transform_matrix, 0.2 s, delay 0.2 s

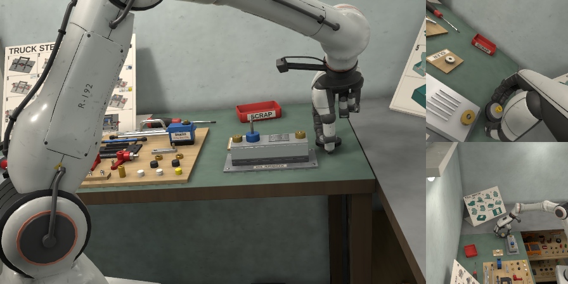R 626 -329 25, 2 0 -100, 98 19 2, 55, tips 22 27 177, 34 103 178, 9 105 178, -15 61 80, -32 59 72. Base. Camera -377 -433 400, 88 33 -34, 31 -94 -11
matrix: -0.194 0.981 0.022 0.626 0.981 0.194 0.001 -0.329 -0.003 0.022 -1.000 0.025; gripper: 0.055; thumb: 0.022 0.027 0.177; index: 0.034 0.103 0.178; middle: 0.009 0.105 0.178; ring: -0.015 0.061 0.080; little: -0.032 0.059 0.072
base: 0.000 0.000 0.000

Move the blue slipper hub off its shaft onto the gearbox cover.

matrix: -0.194 0.981 0.023 0.626 0.981 0.194 0.000 -0.329 -0.005 0.022 -1.000 0.042; gripper: 0.056; thumb: 0.022 0.028 0.177; index: 0.033 0.104 0.178; ring: -0.014 0.056 0.091; little: -0.030 0.056 0.084
